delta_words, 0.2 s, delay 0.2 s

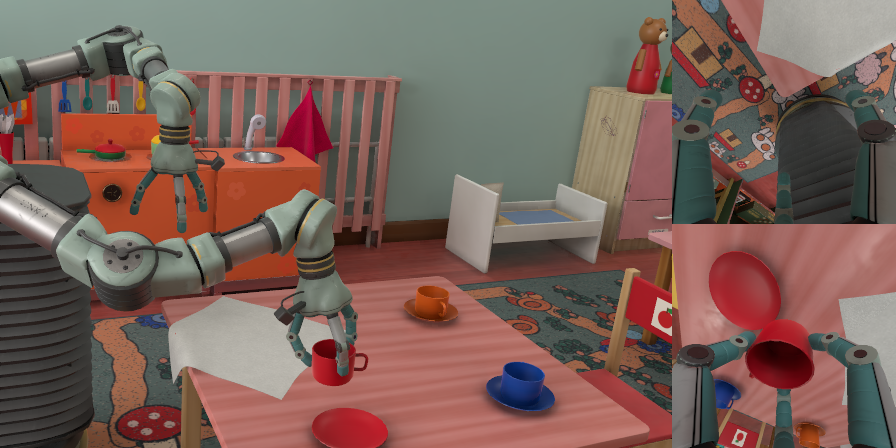R 42 576 1081, 24 97 0, -35 8 93, 63, tips 0 -43 146, 33 19 146, -32 18 146. L -294 469 1440, 0 100 0, 39 0 -92, 142, tips 0 82 147, 71 -41 147, -71 -41 147. Camera 1128, 3 31 95, 100 -8 0

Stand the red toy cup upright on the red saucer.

R right 29 down 2 near 66 cw 7 close 15t500508499i488494497m511494497 L right 0 tipaway 0
